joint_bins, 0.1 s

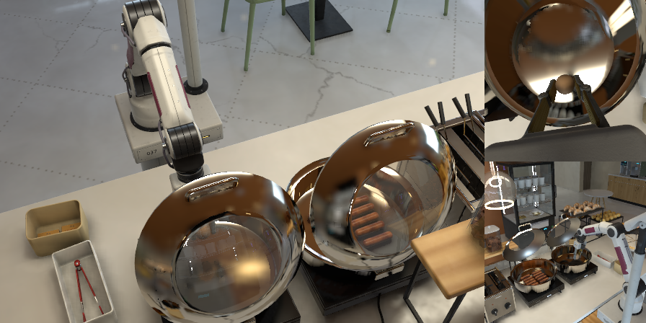R joints 1 26 92 0 50 0, 605 -12 181, 23 0 -97, -2 -100 0, 40. Camera 1410 -172 1390, -62 21 -76, 35 94 -2

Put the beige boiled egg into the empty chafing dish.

127 134 127 126 126 130 63
